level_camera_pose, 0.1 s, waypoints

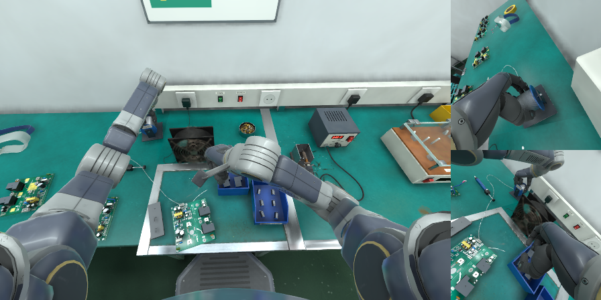R -32 471 247, -12 99 -7, -47 1 88, 9, tips 17 30 107, 18 64 108, 7 44 74, -10 40 66, -22 39 59. L -332 548 531, 7 99 15, 97 -10 21, 41, tips 14 -17 124, 24 -74 125, 6 -74 125, -10 -43 56, -22 -42 51. Base. Head -2 54. Camera 605, 0 81 58, 100 0 0
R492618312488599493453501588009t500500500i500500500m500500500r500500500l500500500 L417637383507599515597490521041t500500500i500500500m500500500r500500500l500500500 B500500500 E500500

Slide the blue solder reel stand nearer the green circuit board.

Rt500499500 L423635383507598516597490522027t505459485i498522494m499522492r501501500l501501501 B499501500 E501500
